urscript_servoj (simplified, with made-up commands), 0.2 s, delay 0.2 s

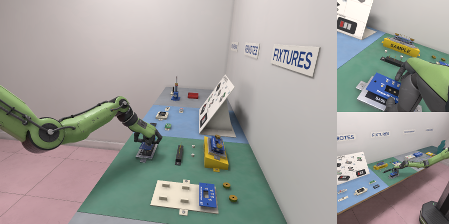R joints 25 31 73 -71 75, 594 -482 40, 30 9 -95, 24 -97 -2, 28, tips 16 18 107, 16 77 108, 6 45 63, -10 43 56. Torso joints 710. Base. Camera -182 -883 475, 88 35 -31, 38 -92 4
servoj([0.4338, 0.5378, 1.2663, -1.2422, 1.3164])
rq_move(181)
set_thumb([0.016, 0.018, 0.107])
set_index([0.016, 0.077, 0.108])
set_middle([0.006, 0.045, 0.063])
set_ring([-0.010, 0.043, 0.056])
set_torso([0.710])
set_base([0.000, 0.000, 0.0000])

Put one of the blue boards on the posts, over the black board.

servoj([0.4441, 0.5319, 1.2426, -1.2404, 1.2871])
rq_move(220)
set_thumb([0.016, 0.022, 0.105])
set_index([0.017, 0.071, 0.106])
